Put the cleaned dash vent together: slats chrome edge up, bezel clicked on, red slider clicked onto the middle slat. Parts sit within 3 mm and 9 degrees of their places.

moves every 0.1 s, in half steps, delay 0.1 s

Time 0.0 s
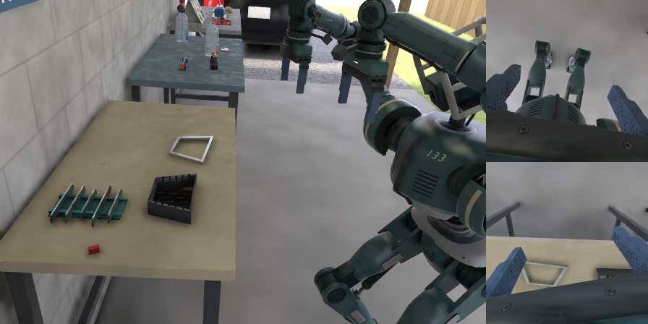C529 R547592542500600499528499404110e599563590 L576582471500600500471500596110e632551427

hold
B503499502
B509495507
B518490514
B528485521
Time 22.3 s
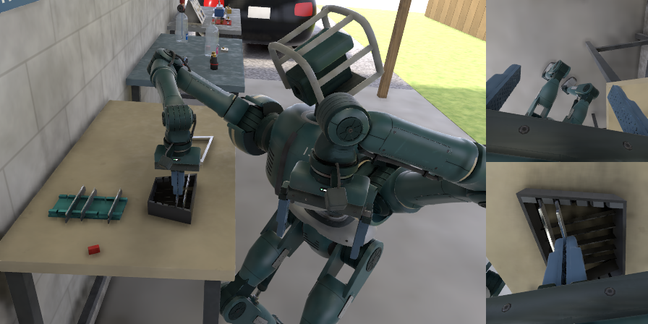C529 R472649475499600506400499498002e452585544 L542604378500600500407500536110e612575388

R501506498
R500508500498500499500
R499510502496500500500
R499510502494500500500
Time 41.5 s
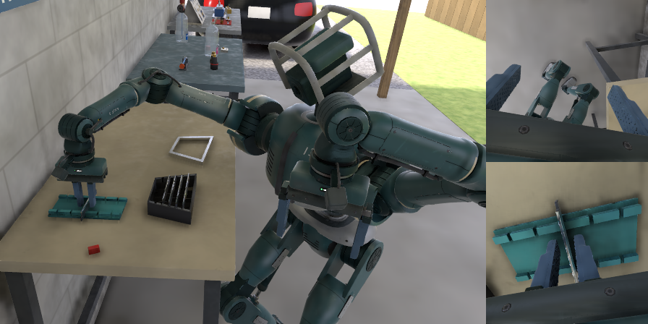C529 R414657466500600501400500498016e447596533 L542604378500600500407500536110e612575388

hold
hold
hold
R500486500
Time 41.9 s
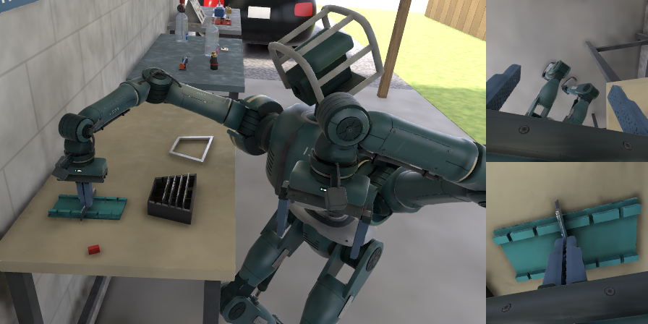C529 R414657466500600501400500498002e447596533 L542604378500600500407500536110e612575388

R500460500
R512438502
R532434510502500501500
R557448518
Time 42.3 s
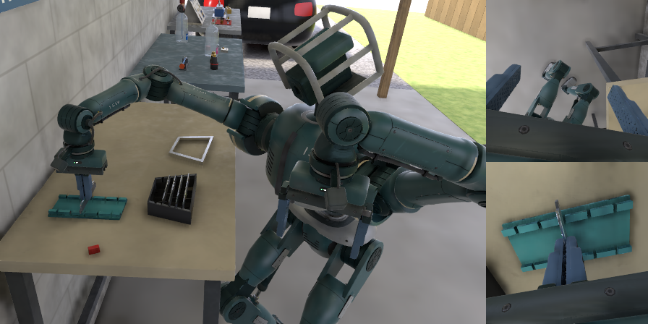C529 R416647467500600501400500498002e448592535 L542604378500600500407500536110e612575388

R583472524504500500500
R598490529
R602498529504500500500e513484544
R599500528e514484536
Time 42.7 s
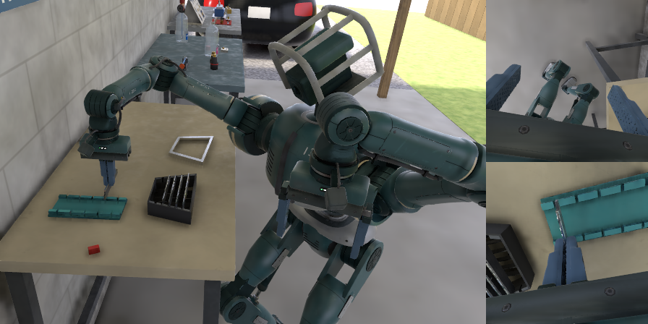C529 R434642472499600503400499498002e451588545 L542604378500600500407500536110e612575388

R592500527503500497500
R579502524503500499500
R566504519503500499500
R549508513
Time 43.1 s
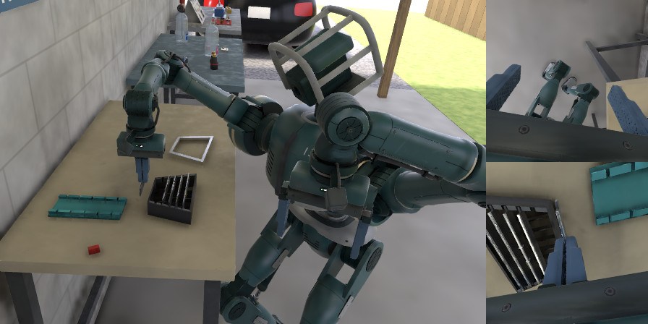C529 R453642478498600505400499498002e453587550 L542604378500600500407500536110e612575388

R528514506
R512514502
R504508501
hold
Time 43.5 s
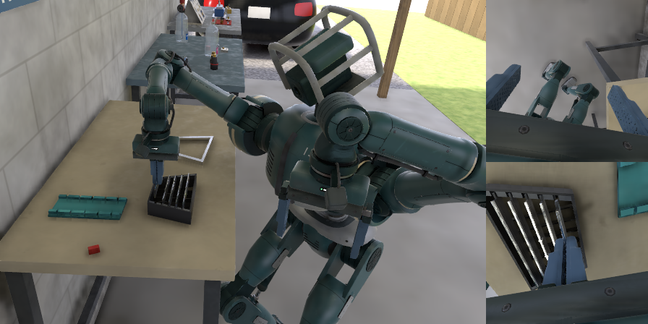C529 R458644479499600506400499498002e453587551 L542604378500600500407500536110e612575388

hold
R500502500
R500506500501500498500
R502510501
R499512502
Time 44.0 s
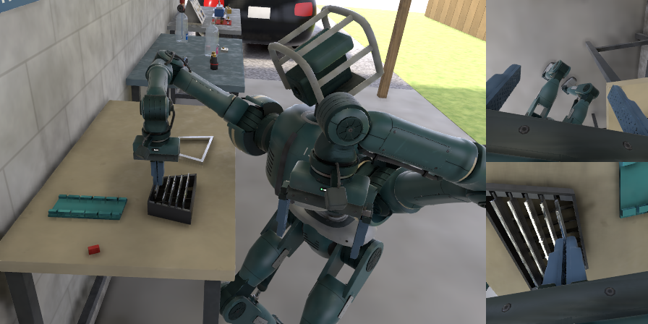C529 R458645479500600506400500498002e452588551 L542604378500600500407500536110e612575388

R499512502
R500512500
R501510498
R501506496
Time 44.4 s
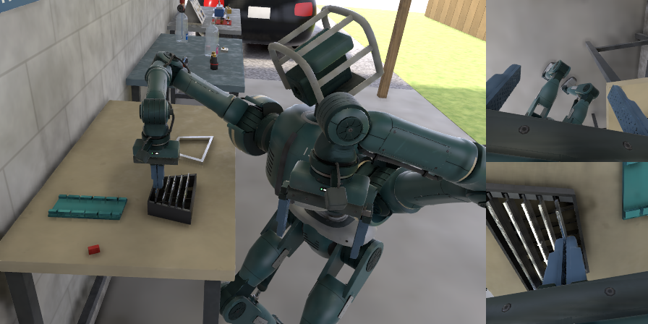C529 R458648479500600506400500498002e452589551 L542604378500600500407500536110e612575388

R501504496
R499506497
R500508500498500499500
R500510500496500500500
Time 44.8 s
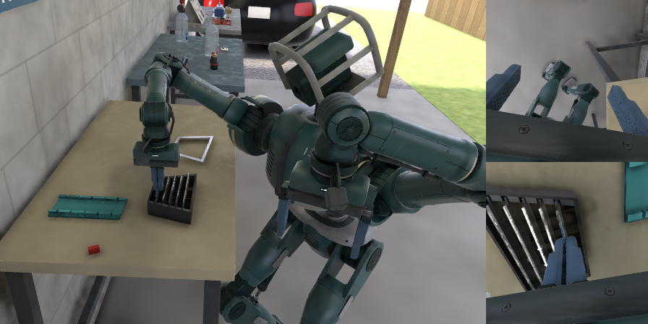C529 R458649479500600506400500498002e451589550 L542604378500600500407500536110e612575388

R500510500496500500500
R499510502494500500500
R499508502494500500500
hold
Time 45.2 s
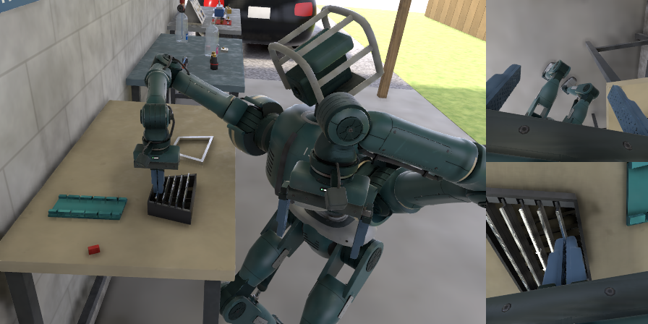C529 R458651479500600502400500498002e451591553 L542604378500600500407500536110e612575388

hold
R500500500500500500510
R500500500500500500507
R500498500
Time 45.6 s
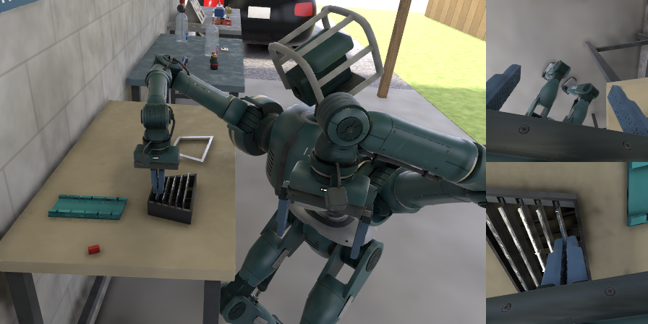C529 R458652479500600501400500498012e451591553 L542604378500600500407500536110e612575388

R500478500e506486500
R500454500e510478502
R500444500e510478502
R500448500
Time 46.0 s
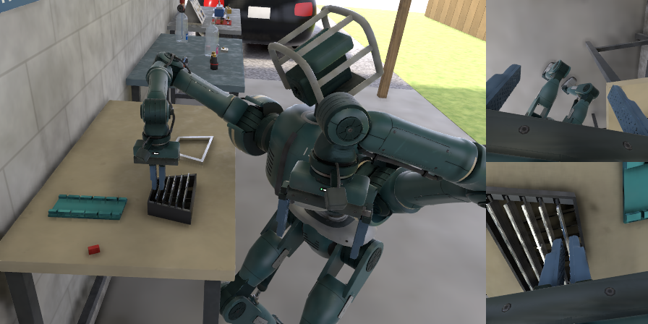C529 R458645479500600501400500498008e453588554 L542604378500600500407500536110e612575388

R500468500
hold
hold
R500500500
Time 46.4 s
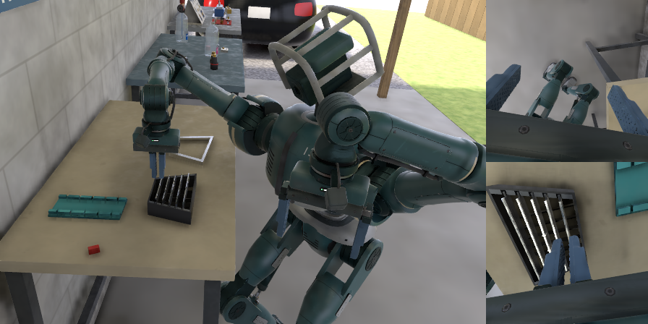C529 R458639479500600501400500498008e454587554 L542604378500600500407500536110e612575388

hold
B500499493
B502497480
B504494466
B506491453
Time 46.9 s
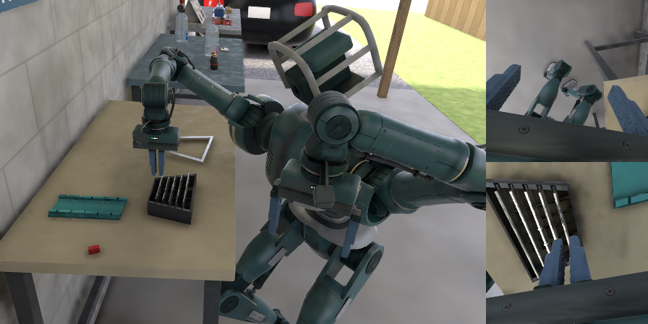C529 R456639485500600501400500503008e455587560 L535604380500600500409500541110e605575386

B507489442
B508487433
B508486428
B508486428
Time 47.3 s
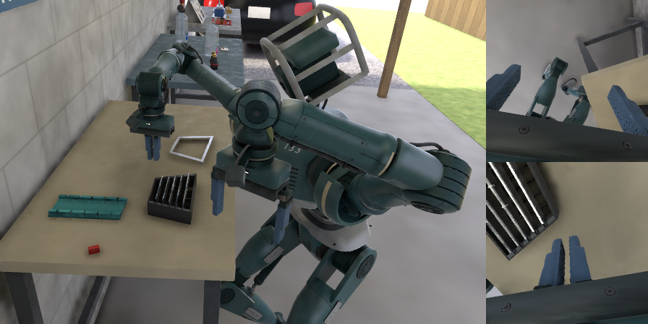C529 R449639510500600501403500523008e463587583 L506604391500600500418500558110e576575383

B507487430
B507488435
B507490443
B506492454
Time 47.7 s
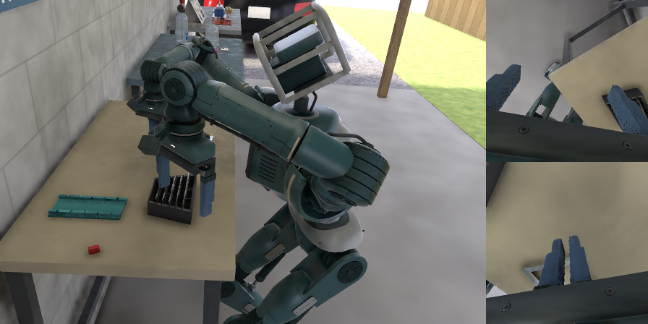C529 R448639532501600501408500540008e473587600 L482604406500600500430500571110e553575385

B504494467
B502496481
hold
hold
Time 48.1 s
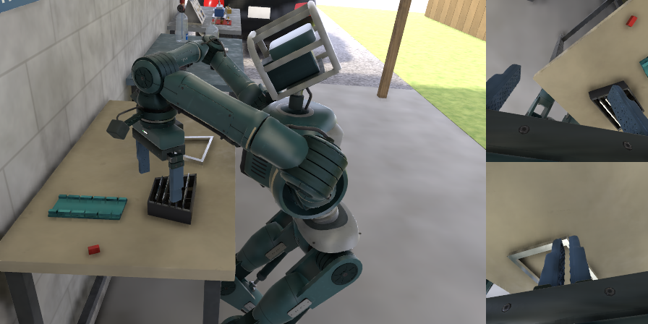C529 R448639544501600501412500547008e481587611 L472604415500600500436500577110e538575388

hold
hold
hold
R506512513500492500520
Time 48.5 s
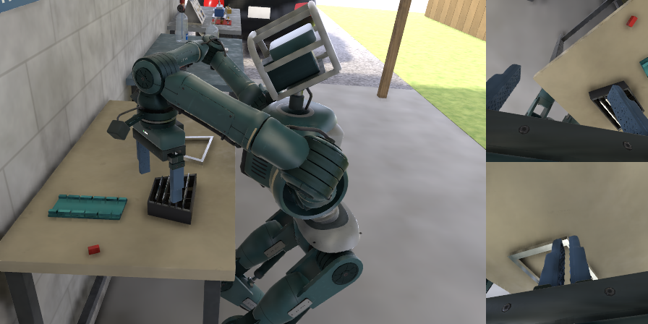C529 R448639543501600501412500547008e481587610 L472604414500600500436500577110e538575388

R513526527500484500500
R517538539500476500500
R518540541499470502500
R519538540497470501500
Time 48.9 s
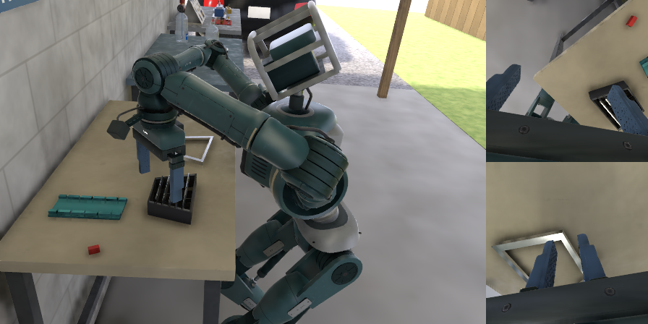C529 R452647551500600501405500532028e485593618 L472604414500600500436500577110e538575388

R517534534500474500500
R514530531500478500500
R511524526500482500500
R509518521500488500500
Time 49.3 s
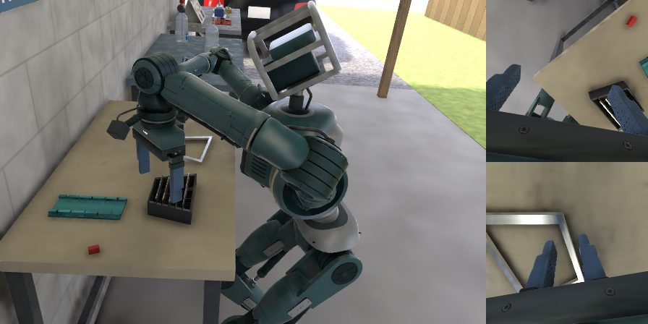C529 R454653557500600500401500516028e489599623 L472604414500600500436500577110e538575388

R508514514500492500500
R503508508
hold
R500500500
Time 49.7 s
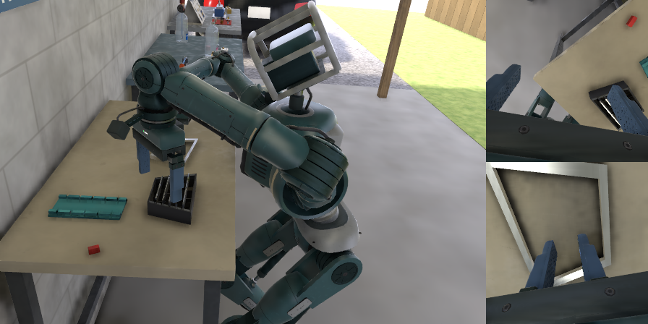C529 R456655559500600500401500511028e491603626 L472604414500600500436500577110e538575388

hold
R496500499
R480502490
R460502482501502498500
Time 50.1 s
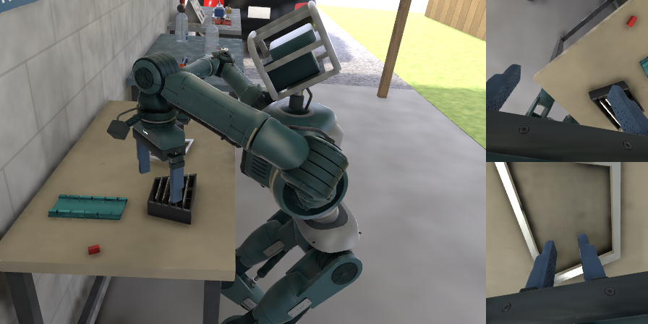C529 R454655559500600500401500511028e490602625 L472604414500600500436500577110e538575388

R449504478503504499500e463470464
R446504475
R451504477500502500500
R460504482500502500500
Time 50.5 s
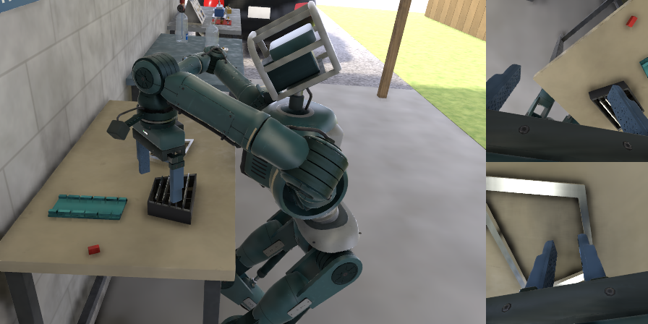C529 R444656554501600501401500513028e484597619 L472604414500600500436500577110e538575388

R468502488
R478500489499502502500
R490500494
R496500499
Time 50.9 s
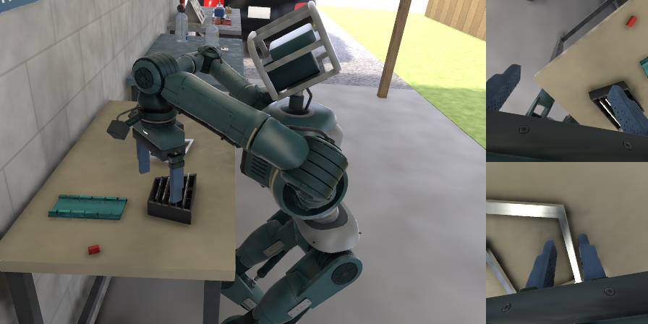C529 R438656551500600501401500515028e479596614 L472604414500600500436500577110e538575388

hold
hold
R502512501
R501522503
R501524503
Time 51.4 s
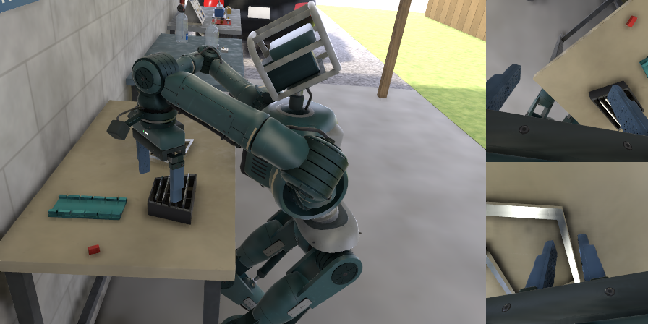C529 R438658551500600501401500515028e479597614 L472604414500600500436500577110e538575388

R500518500
hold
R500502500
R500500500501500498472
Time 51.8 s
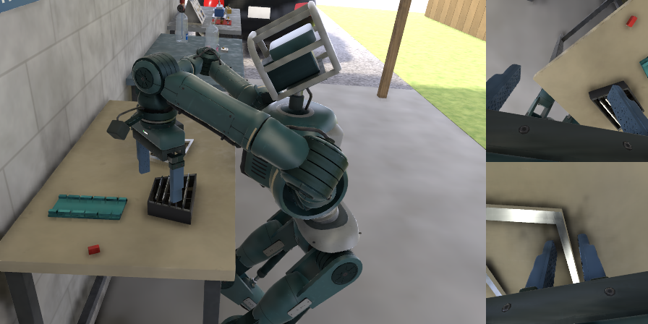C529 R438661552500600501401500515028e478598614 L472604414500600500436500577110e538575388

hold
hold
hold
hold
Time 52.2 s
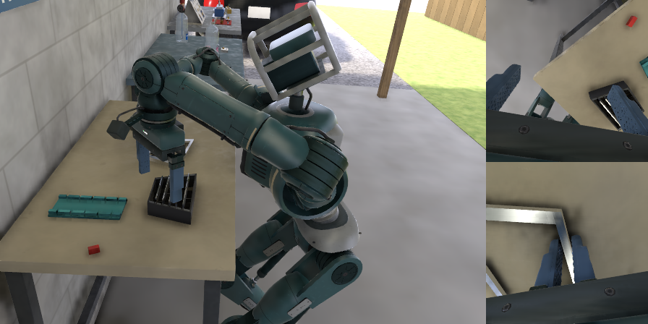C529 R438661552501600501401501515008e478598614 L472604414500600500436500577110e538575388

hold
R500496500
R500474500
R500448500
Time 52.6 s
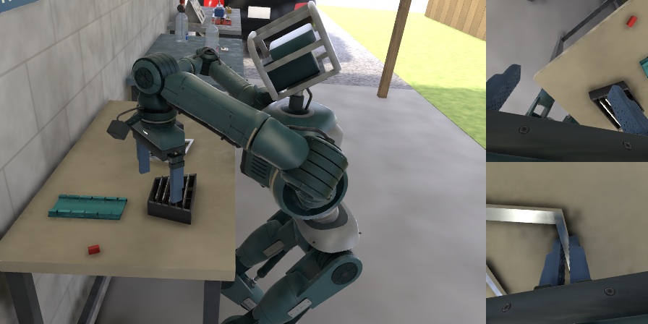C529 R438660552501600501401501515007e478597614 L472604414500600500436500577110e538575388

R500436500e510474497
R500438496502500501500
R504446474502498501500
R510454448500496500500
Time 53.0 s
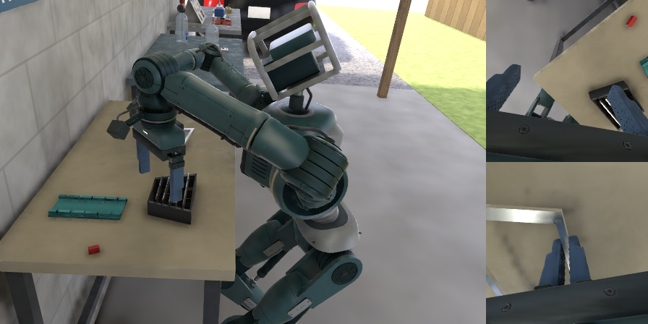C529 R438647551500600502401500515007e479592612 L472604414500600500436500577110e538575388

R515472422500494500500
R519488407500494500500e466466433
R519498400501494498500e465468424
R519498400500494500500e467474420
